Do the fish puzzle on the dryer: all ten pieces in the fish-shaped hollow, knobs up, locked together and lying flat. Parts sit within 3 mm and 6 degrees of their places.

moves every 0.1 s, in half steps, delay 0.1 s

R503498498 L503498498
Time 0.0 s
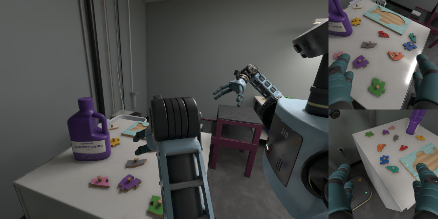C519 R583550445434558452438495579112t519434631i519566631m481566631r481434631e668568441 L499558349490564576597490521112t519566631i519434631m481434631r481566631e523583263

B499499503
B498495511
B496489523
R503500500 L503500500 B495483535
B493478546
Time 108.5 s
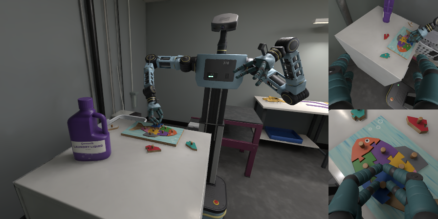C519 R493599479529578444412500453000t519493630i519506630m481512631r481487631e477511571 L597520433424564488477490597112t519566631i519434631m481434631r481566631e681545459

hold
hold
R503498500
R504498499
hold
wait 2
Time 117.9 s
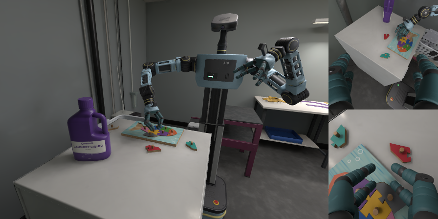C519 R491594449528581449411502454026t519479631i519521631m481521631r481479632e474524550 L597520433424564488477490597112t519566631i519434631m481434631r481566631e682545459

R495502371489502498500e527540388
R496516393490502500500e529532402
R496526422e528528424
R499526457
R500516483496500501500
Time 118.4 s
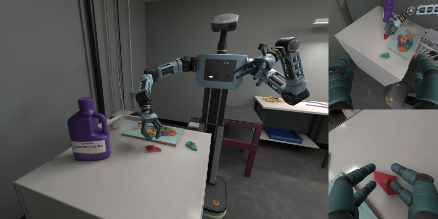C519 R490597424530577443411501455026t519479631i519521631m481521631r481479632e479532530 L597520433424564488477490597112t519566631i519434631m481434631r481566631e682545459

hold
hold
hold
hold
R500512500501502502500
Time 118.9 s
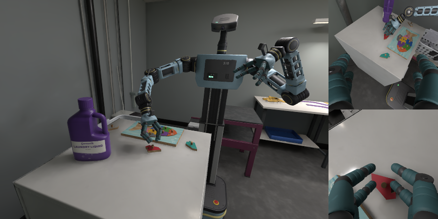C519 R490598423530576442411500455026t519479631i519521631m481521631r481479631e480533528 L597520434424564488477490597112t519566631i519434631m481434631r481566631e682546459

R500526500
R501536502
R501536504t500506500i500494500m500495500r500506500
R502528503498500501500
R501518502t500506500i500494500m500495500r500506500
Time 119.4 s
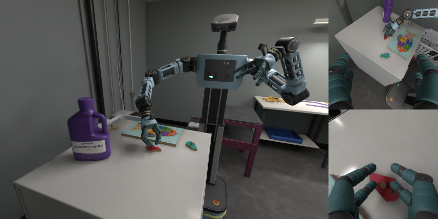C519 R489604422529576442410500455021t519482631i519519631m481519631r481481632e482535526 L597520434424564488477490597112t519566631i519434631m481434631r481566631e681546459

Rt500506500i500494500m500495500r500506500
Rt500506500i500494500m500495500r500506500
Rt500506500i500494500m500495500r500506500
Rt500506500i500494500m500499500r500502500
Rt500506499i500494499r500501499
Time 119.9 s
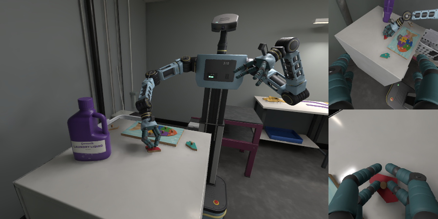C519 R489606422529576442411500455004t519491631i519511631m481514632r481487632e482537526 L597520434424564488477490597112t519566631i519434631m481434631r481566631e681546459

Rt500504500i500494500
Rt500502499i500495498m500493498r500508497
Rt500502498m500492497
Rt500502498i500496497
hold
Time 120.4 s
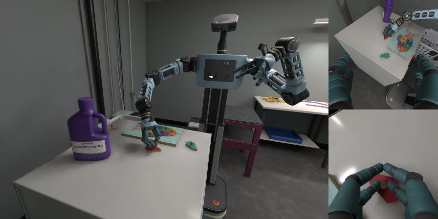C519 R489606422529576442410500455000t519494631i519507631m481514632r481488631e482537526 L597520433424564488477490597112t519566631i519434631m481434631r481566631e681546459

hold
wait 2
R502476503
R501452504500502500500
R495434513500514500500
R487432524500526500500
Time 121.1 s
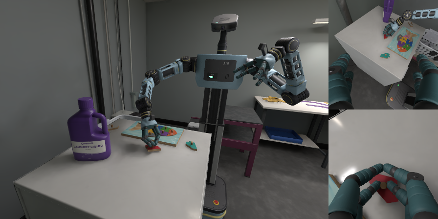C519 R489603422528576442410499456000t519494631i519507630m481513631r481488632e481535527 L597520433424564488477490597112t519566631i519434631m481434631r481566631e681546459

R481446533500540500500
R479462539500546500500
R478480542500550500500
R476488542499552498500
R476492542499552498500
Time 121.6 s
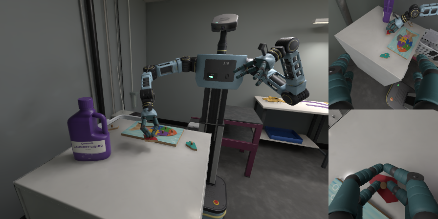C519 R485593428513576437402499479000t519494631i519507630m481513631r481488632e476528536 L597520434424564488477490597112t519566631i519434631m481434631r481566631e681546459

R476494542499552498500
R477496543500552500500
R477496543500554500500
R476496542500554500500
R476496542500554500500
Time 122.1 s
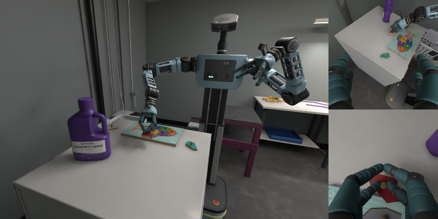C519 R479592436490576436401500515000t519494630i519507630m481513631r481488632e475526544 L597520434424564488477490597112t519566631i519434631m481434631r481566631e681546459

R476496542500552500500
R476498542500552500500
R474498543500552500500
R475498544500554500500
R477498543500554500500
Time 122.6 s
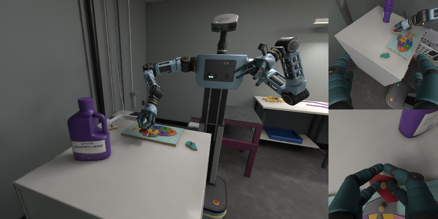C519 R473592445468576444413500549000t519494630i519507630m481513631r481488632e475526547 L597520434424564488477490597112t519566631i519434631m481434631r481566631e681546459

R477498543500554500500
R477500543500552500500
R478500545501552502500
R478498545501552502500i500497499e501500487
R478498545501552502500
